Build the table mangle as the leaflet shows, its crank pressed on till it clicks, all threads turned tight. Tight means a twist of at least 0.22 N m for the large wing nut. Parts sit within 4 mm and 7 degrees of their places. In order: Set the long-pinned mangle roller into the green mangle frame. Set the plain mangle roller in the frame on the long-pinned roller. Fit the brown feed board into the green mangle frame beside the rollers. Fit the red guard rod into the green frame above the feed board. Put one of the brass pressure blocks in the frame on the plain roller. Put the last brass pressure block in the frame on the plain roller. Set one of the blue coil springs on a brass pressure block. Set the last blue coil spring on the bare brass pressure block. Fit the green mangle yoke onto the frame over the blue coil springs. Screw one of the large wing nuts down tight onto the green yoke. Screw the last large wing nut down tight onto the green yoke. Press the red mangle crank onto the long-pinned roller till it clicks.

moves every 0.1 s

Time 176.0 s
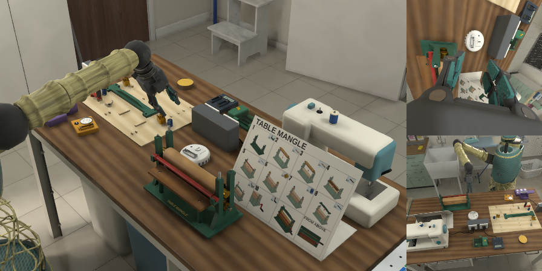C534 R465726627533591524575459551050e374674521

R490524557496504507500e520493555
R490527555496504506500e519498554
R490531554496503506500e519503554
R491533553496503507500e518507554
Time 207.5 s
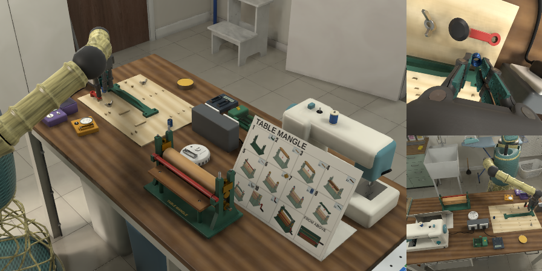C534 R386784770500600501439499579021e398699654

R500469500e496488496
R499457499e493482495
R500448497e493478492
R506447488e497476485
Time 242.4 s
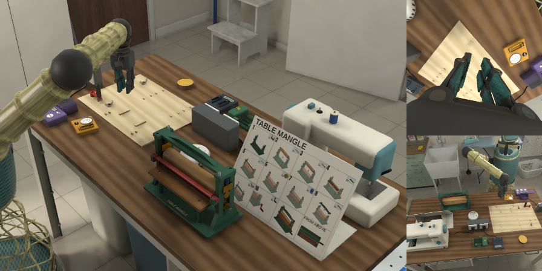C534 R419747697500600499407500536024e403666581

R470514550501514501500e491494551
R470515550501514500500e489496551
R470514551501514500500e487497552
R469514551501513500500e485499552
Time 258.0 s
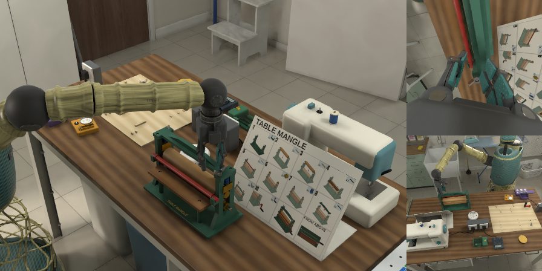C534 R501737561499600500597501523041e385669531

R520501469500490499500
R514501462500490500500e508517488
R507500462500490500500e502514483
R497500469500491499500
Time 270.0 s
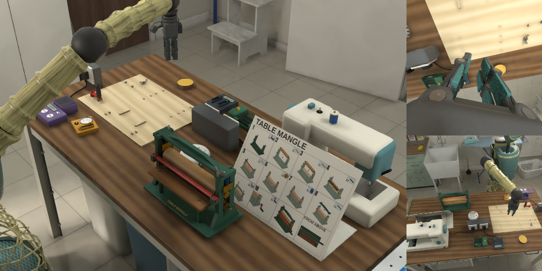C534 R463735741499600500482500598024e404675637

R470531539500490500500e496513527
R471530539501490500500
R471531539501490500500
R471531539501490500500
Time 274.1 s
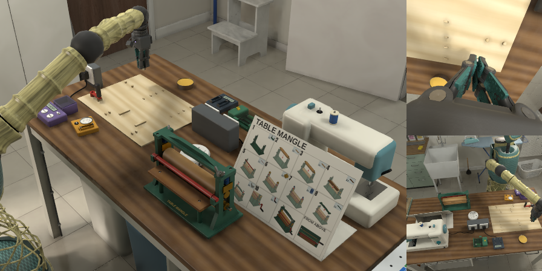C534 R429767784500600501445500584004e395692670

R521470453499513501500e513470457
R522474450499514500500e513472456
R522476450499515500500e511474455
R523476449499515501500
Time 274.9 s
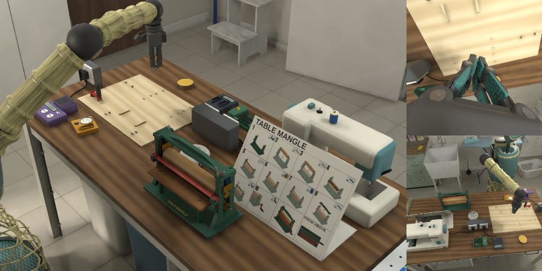C534 R448744740500600501486499599004e402669630

R523476450499514500500e500484460
R522476449499514500500e499486461
R522476450499515500500e498488461
R522476450500515500500e498490463
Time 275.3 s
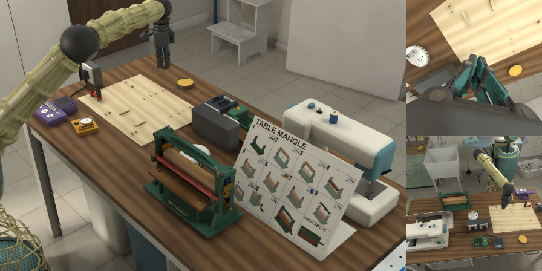C534 R458734718500600501508500600004e402663612

R522475450499514500500e497490464
R521476451499514500500e496492467
R519479457499513500500e496494471
R516483464499511500500
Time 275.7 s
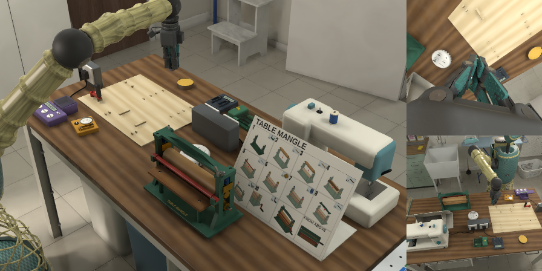C534 R466725699499600501527500596004e401660596

R512488475499507500500
R506493486500504500500
R503496494
hold
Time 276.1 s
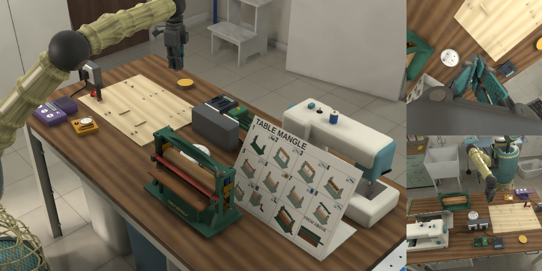C534 R471720689499600501537500593004e400658591

hold
hold
hold
B499500499
B491500489
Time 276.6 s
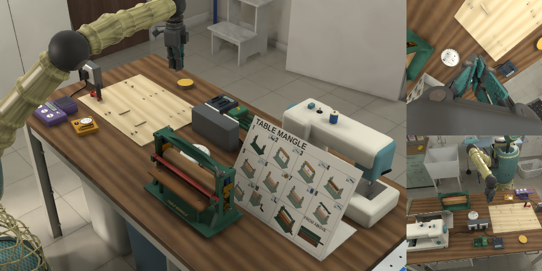C534 R471720688499600500537500593004e400658591

B478501472
R497496495 B466501457
R497495494501501499500 B460502451
R498498499 B462502452
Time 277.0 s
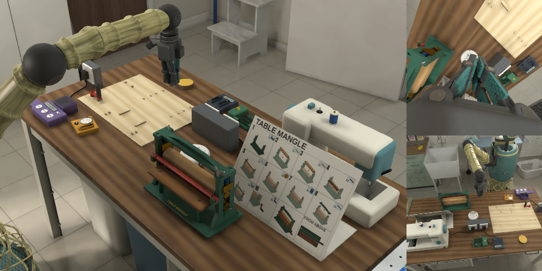C534 R468720660499600500546500589004e384658566

B471501465
R501502503 B485500484
R501502506
hold
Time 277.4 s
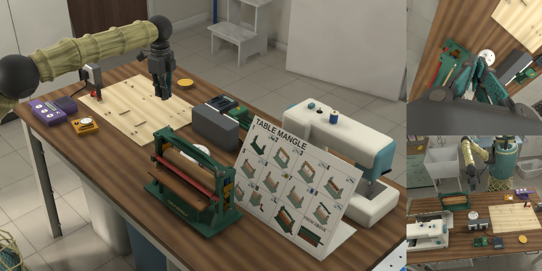C534 R462720635500600501554499584004e374658553

hold
hold
hold
hold
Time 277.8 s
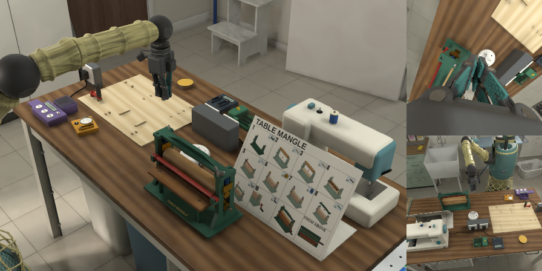C534 R462720636500600500554500584004e374658553

hold
hold
hold
R501500495
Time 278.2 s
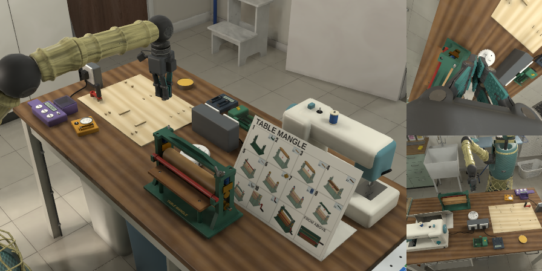C534 R462720636500600500554500584004e374658553

R503500487
R505501475
R507505466
R507513466e501508474
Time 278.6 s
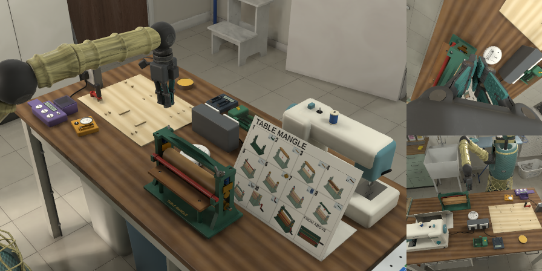C534 R465722626500600500554500584004e374659546

R506521472e503510477
R503521484e503507487
R501514495e503504495
R499506500
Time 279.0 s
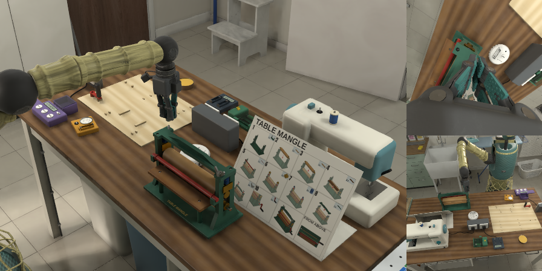C534 R466730618500600500554500584004e375662540

hold
hold
hold
R499500501
R499502501
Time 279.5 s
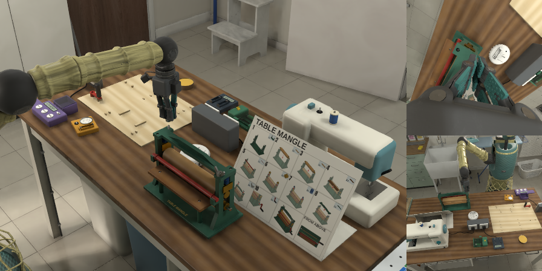C534 R466730617500600500554500584004e375662539

R500504501
R500505500
R500505500
R499505500
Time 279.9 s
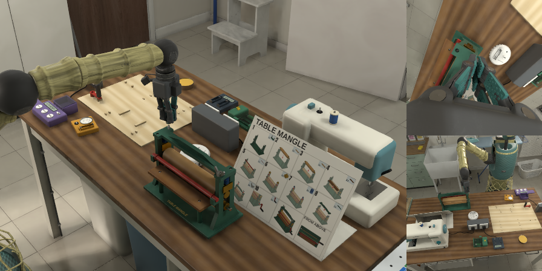C534 R466733617500600500554500584004e375663539

R499505501
R499505501
R499505500
R500505500
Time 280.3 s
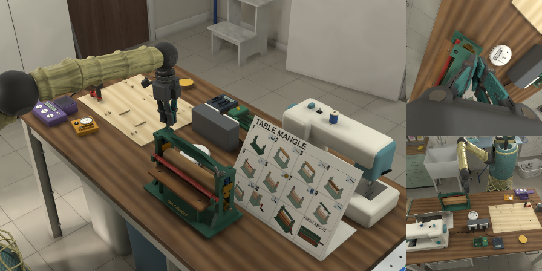C534 R466735618500600500554500584004e376663539

R500505500
R499504501
hold
R499499500
hold
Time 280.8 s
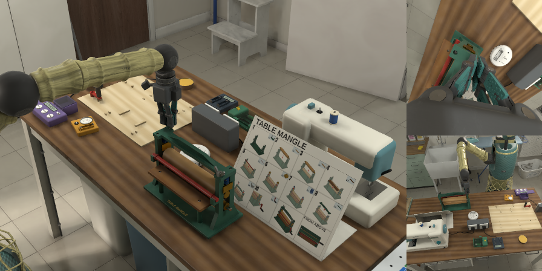C534 R466737617500600500554500584004e376663539

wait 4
R500500501
R500500501500504500500
R499501501500523500500
R499501500500542500500e490485515
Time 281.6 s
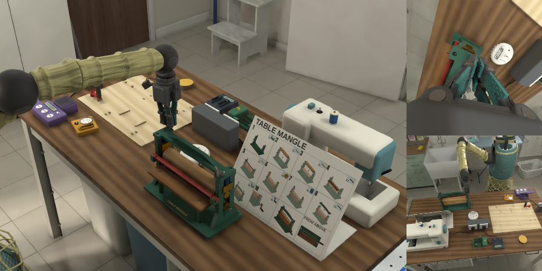C534 R466737617500600500566500575004e375662541

R499501500500550500500
R499501500500552500500e488483522
R499501500500553500500
R499501500500549500500e489485524
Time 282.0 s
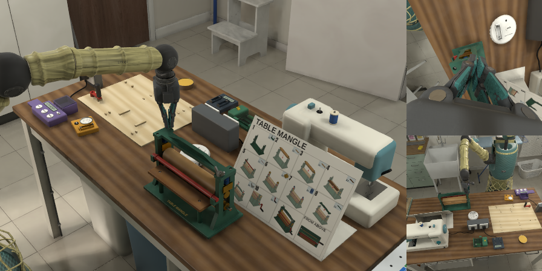C534 R466737617500600500600500507004e369654550

R499500500500530500500
R499500500500511501536
hold
R499499500500500500500
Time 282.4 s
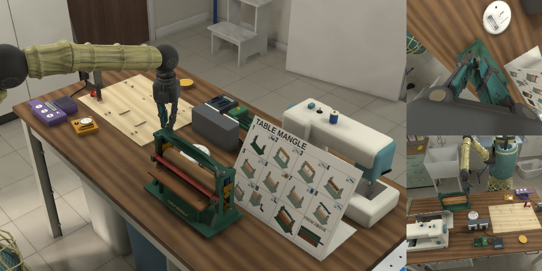C534 R466737617499600500598501480015e367652554

hold
hold
R500500501
hold
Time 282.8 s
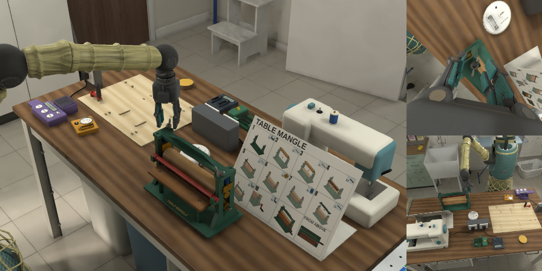C534 R466737617499600500598501480042e367652554

hold
hold
R501500505500499500500
R503500510500497500500
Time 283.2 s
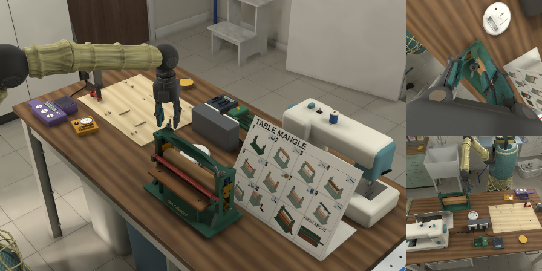C534 R467737619499600500598501481042e368652555

R508500518500495500500
R512500523500494500500e514509517
R517500519500492500500e516512515
R520500510500490500500e516514511
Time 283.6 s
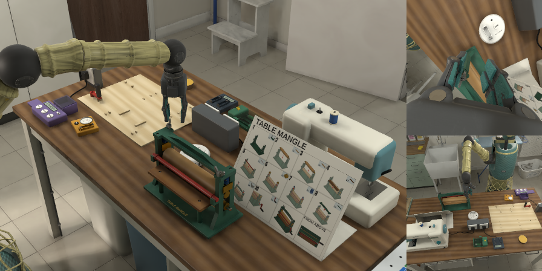C534 R472737626499600500599501490042e373656561

R519500496500490499500e513513500
R517500483500491499500e509510489
R511500470500491500500e504506479
R504500463500490500500e498503471
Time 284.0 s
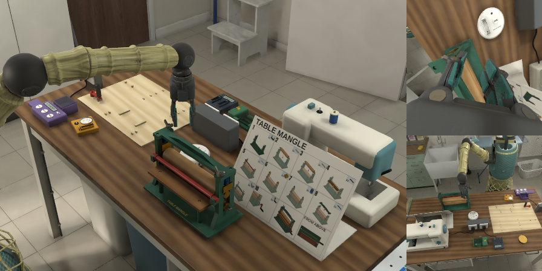C534 R479737618499600500600501506042e377660558

R495500466500490499500
R488499475500490500500
R482498490500490500500
R478500504500490500500
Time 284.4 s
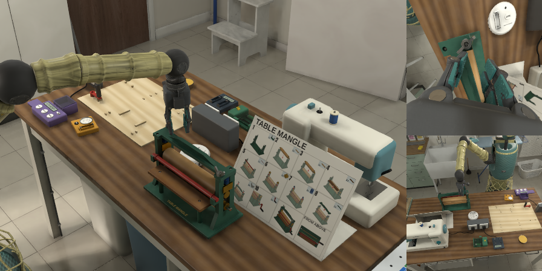C534 R474737610500600501598500522041e374659546

R477500519499490500500e494494498
R479499531499490500500e498496508
R485499539500491501500e502498518
R492499540500491501500e506501522
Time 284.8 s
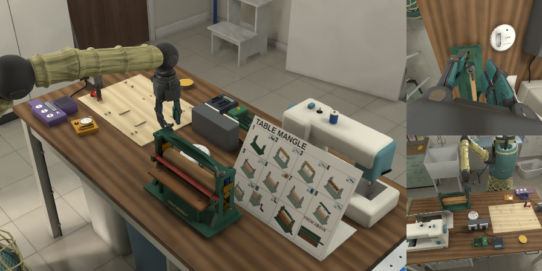C534 R466737623500600500593500536042e372657549

R503500531500490500500
R512501520501490500500
R519501506501491500500
R523500494500491500500
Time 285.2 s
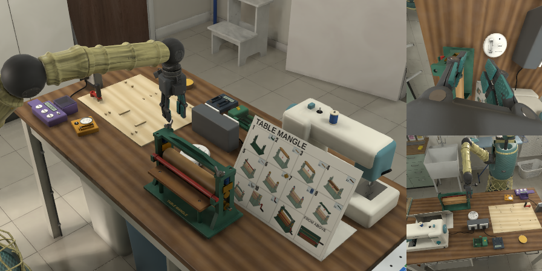C534 R472737629499600500587501549042e377660556

R524500480500490500500
R521500471500490500500e509513483
R513500468500490499500e505510477
R503500472500490499500
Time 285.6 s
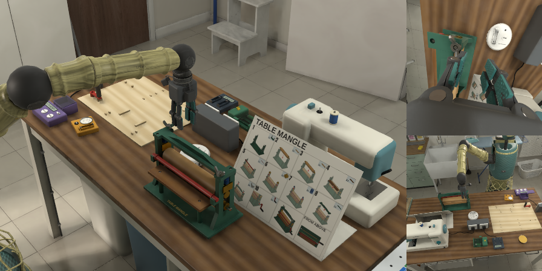C534 R480738617499600500578500562042e381665551

R490499482500490500500
R479499493500490500500
R471499505500491500500
R467499517500491500500e489491492
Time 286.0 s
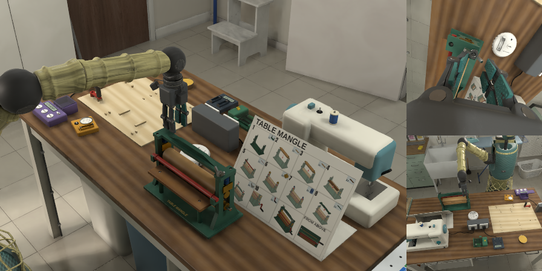C534 R470738616500600500568500573042e377663542

R468499528500490500500e493493500
R474499531500490501500e497494508
R486500528500491501500e502498513
R499501524500491500500e507503515
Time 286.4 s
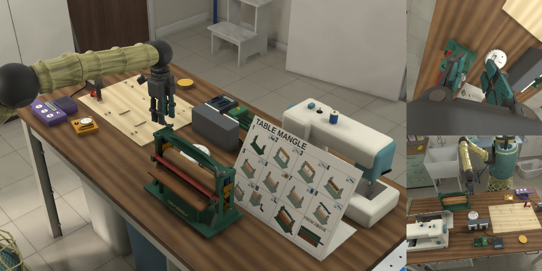C534 R462738628500600500557500582043e375661545

R513500516500490500500e512509514
R523500507500490501500
R531500495500491500500
R533501486501490500500
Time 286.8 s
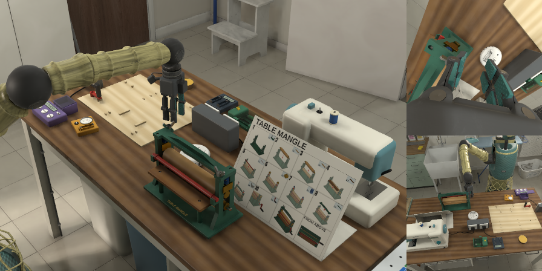C534 R472738629499600500544501590042e381665551

R527500479501490500500
R517500477500490499500e506510488
R500499480499490499500e499505480
R486499484500491499500
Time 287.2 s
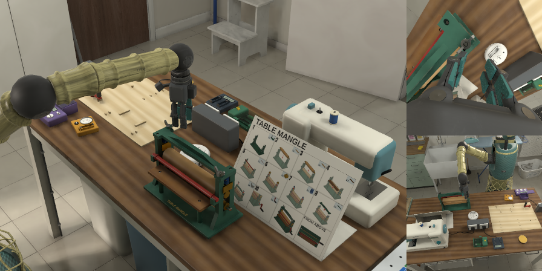C534 R477738620499600500530500596042e384670546

R473499490500491500500
R462499498500490500500
R458499508499490500500
R462499514499491500500e490493489
